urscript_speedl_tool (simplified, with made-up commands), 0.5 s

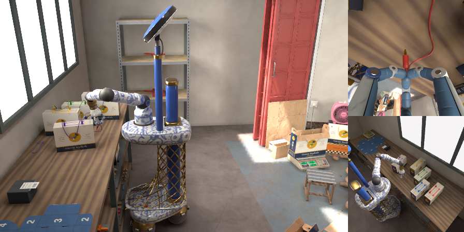R -599 954 2281, 18 97 13, -24 -9 97, 1, tips 0 -8 133, 8 6 133, -6 4 131. Base. Camera 1039, 0 36 93, 100 1 0

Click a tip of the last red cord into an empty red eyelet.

speedl(in_tool([-0.007, 0.037, -0.221, 0.03, 0.15, -0.66]), a=5)
rq_move(255)
set_thumb([0.000, 0.000, 0.000])
set_index([-0.002, -0.002, -0.002])
set_middle([0.005, -0.002, -0.001])
set_base([0.000, 0.000, 0.000])
